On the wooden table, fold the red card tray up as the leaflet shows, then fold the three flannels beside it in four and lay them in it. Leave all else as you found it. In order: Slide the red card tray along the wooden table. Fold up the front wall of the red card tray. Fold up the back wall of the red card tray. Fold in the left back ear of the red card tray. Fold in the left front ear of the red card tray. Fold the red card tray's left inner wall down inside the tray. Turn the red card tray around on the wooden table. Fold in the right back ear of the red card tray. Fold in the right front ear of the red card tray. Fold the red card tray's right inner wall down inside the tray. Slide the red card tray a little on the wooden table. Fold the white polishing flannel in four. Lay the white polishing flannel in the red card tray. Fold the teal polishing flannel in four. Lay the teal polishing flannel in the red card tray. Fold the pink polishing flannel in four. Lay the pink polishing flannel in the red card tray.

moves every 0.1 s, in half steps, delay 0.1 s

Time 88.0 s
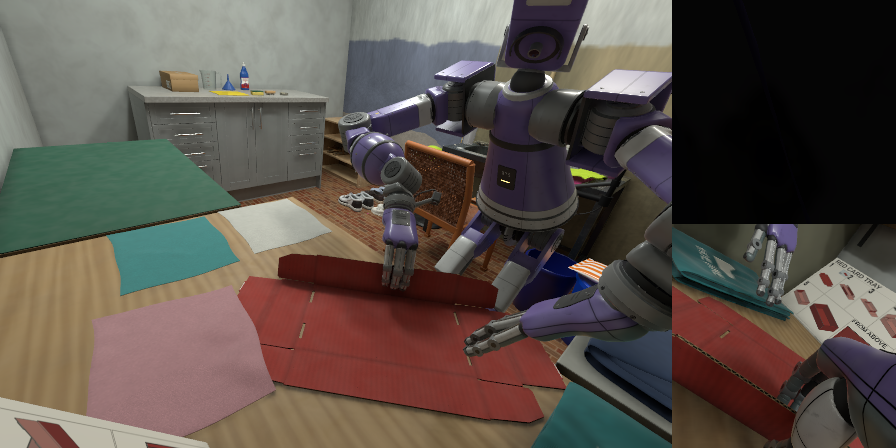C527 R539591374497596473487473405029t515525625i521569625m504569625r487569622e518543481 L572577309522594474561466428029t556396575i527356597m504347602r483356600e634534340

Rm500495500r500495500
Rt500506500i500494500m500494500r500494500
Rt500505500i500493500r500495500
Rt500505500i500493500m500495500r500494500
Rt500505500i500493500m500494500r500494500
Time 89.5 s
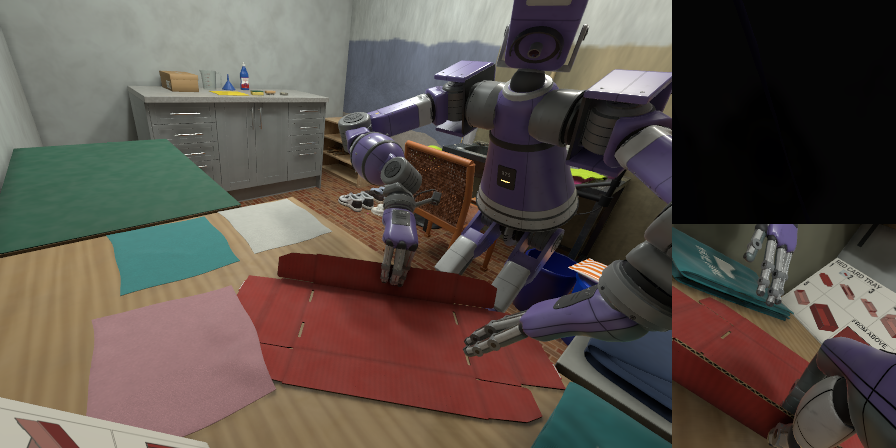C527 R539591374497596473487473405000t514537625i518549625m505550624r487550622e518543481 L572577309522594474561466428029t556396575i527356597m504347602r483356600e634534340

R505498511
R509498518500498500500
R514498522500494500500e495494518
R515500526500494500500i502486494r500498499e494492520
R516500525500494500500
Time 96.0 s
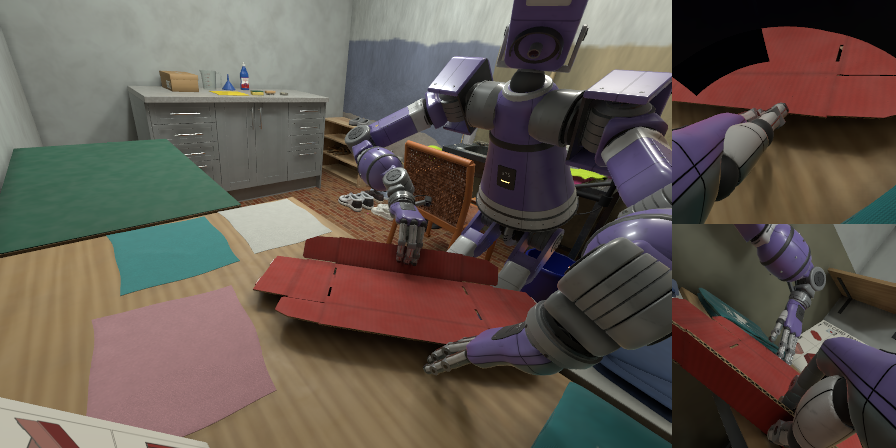C527 R550593396497583444502444417000t515540624i520553626m504551624r487549621e527558514 L562590311523594475557466425030t556396575i530354594m504347602r483356599e620538345

L486472538496470498500i497500500e525500491
L485472536496470498500i497500500
L485472536496470498500i499500500
L484472537499470498500
Rt500526487i499481491m500497499 L483472540499470498500i503500500
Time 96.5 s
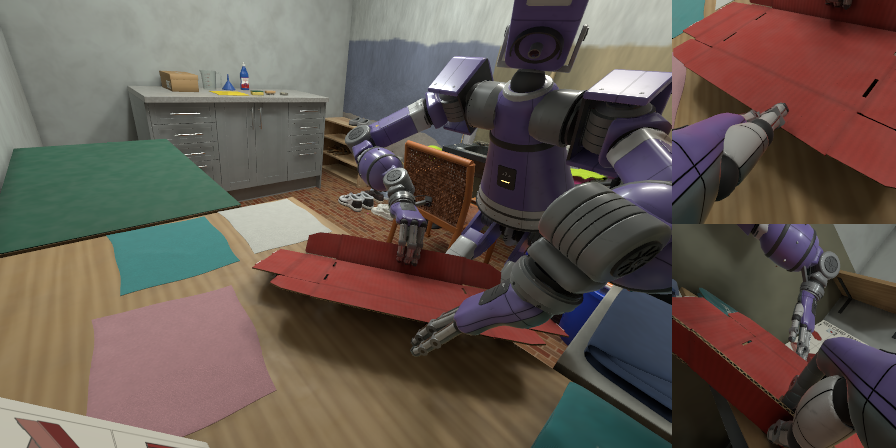C527 R550593396497583444502444417000t516540624i520553626m504551624r487548621e527558514 L559582320532592479575462446029t556396575i524357597m504347602r483356599e626538343

L485474539496472498500r499498497
Rt499526488m500498500r501498499 L485474539496472498500r499498498
Rt497526488i497485494m500499500 L487476532499476498500i505499498r499497497
L493488519499488498500i506499498
Li506498497r500498497
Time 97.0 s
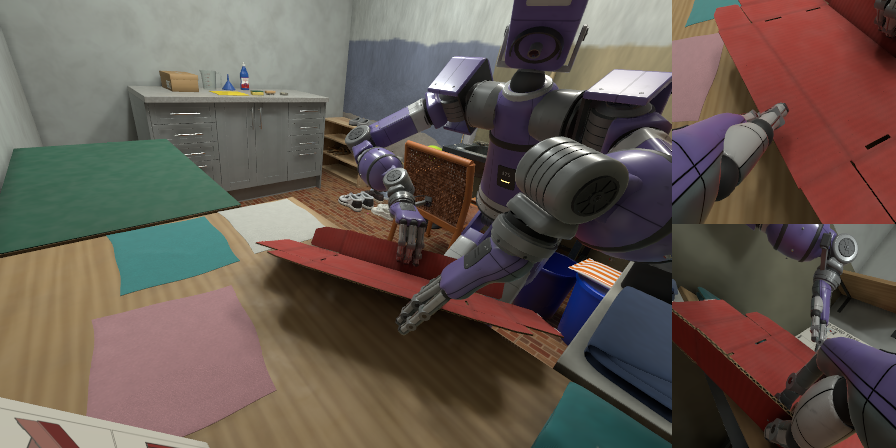C527 R550593396497583444501444417000t519540624i524554627m504550624r488545620e527558514 L556575330538592486586460469029t556396575i525358598m504347602r482355598e626538343

Rt495526488i495483493 Li505499498r500500499
Li505498498r500501501
Rt495525488i497481491 Lt501500500i501501502
Rt496523489i500476489m501497499 Lt514512506i500507508m500503504r501502502
Ri502475488m501496498 Lt522538524i498517517m500516514r502508508
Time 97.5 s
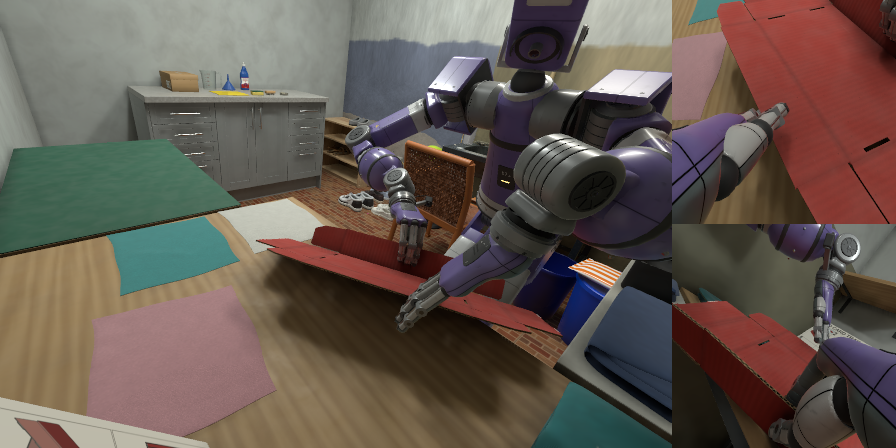C527 R550593396497583444502444417000t515542623i516555626m504552625r488547620e527558514 L555575330538592486586460470030t559398576i524358598m504347602r482355598e626537343

Lt509568541i497530523m500533521r503516514
Ri499478490r500498499 Lt472589544i498531520m500537518r504523517
Ri499479491 Lt441583528i500521512m500530510r504528516
Ri498481492r501496498 L500500500t448554510i500511505m500517504
Ri497483493 L500500500500500500500t473526498i501505502r501514506
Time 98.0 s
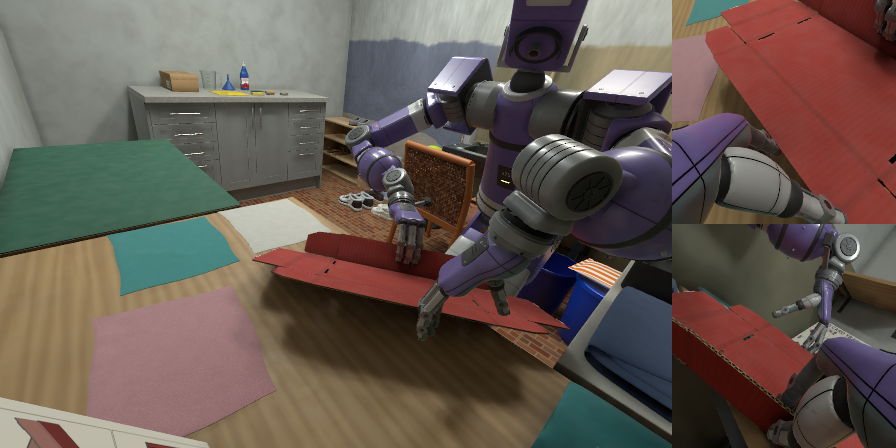C527 R550593396497583444502444417000t516540624i522553626m504552625r488548621e527558514 L555575330538591486586459469090t536496626i521392623m504389624r487384618e626538343

Lt493510497
Ri498482492 L499500498500496500500t495504499i501502501
Ri502477490 L497502499501486497500
L494504502502474496500i500499500
Ri499481492r501495497 L494504502502468496500t498500500
